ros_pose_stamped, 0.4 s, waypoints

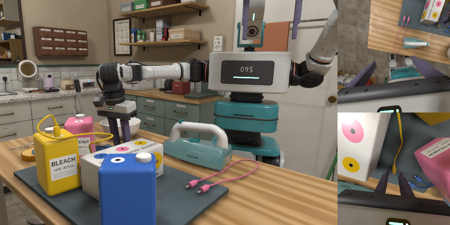R 513 -364 928, -17 2 -98, -13 -99 0, 32. L 365 72 1297, 0 0 -100, 0 -100 0, 128. Base. Camera 1211 70 1224, -91 -35 -21, -36 93 1
right_pose: {position: {x: 0.5126, y: -0.3640, z: 0.9284}, orientation: {x: -0.994, y: 0.063, z: 0.088, w: 0.005}}
right_gripper: {position: 0.0324}
left_pose: {position: {x: 0.3655, y: 0.0720, z: 1.2974}, orientation: {x: 1.000, y: 0.001, z: 0.000, w: 0.001}}
left_gripper: {position: 0.1280}
base: {forward: 0.0000, left: 0.0000, turn_left: 0.000}

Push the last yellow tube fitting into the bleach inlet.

right_pose: {position: {x: 0.5135, y: -0.3644, z: 0.8891}, orientation: {x: -0.996, y: -0.004, z: 0.089, w: -0.001}}
left_pose: {position: {x: 0.3657, y: 0.0720, z: 1.2973}, orientation: {x: 1.000, y: 0.001, z: 0.000, w: 0.001}}
base: {forward: -0.0002, left: 0.0000, turn_left: 0.000}
